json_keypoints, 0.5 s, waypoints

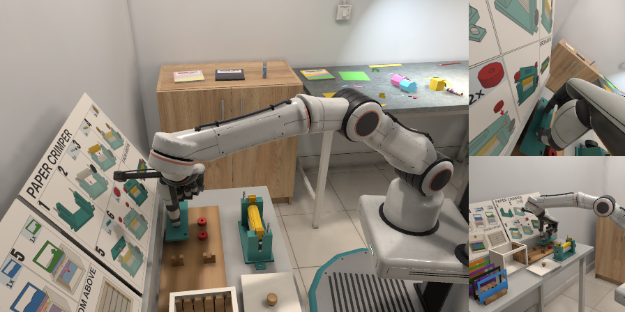R 731 186 62, 1 0 -100, 20 -98 0, 22, tips 21 35 176, 22 95 178, 9 62 98, -14 57 88, -30 56 79. Base. Camera 511 891 678, 8 -85 -53, -100 -9 -1
{"arm": {"points": [729.8, 186.1, 182.4, 726.4, 206.9, 62.4, 734.8, 165.6, 62.4], "thumb": [21.3, 35.0, 176.2], "index": [22.4, 94.7, 177.7], "middle": [9.1, 62.2, 98.4], "ring": [-13.9, 57.0, 88.3], "little": [-29.8, 56.4, 78.9]}, "base": [0.0, 0.0, 0.000]}

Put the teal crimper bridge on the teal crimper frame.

{"arm": {"points": [690.5, 190.7, 270.1, 688.5, 204.1, 150.1, 693.9, 177.5, 150.1], "thumb": [22.5, 51.2, 173.0], "index": [24.0, 78.3, 173.6], "middle": [9.2, 62.2, 90.4], "ring": [-13.7, 58.6, 80.5], "little": [-30.3, 58.4, 72.8]}, "base": [0.2, 0.0, 0.000]}
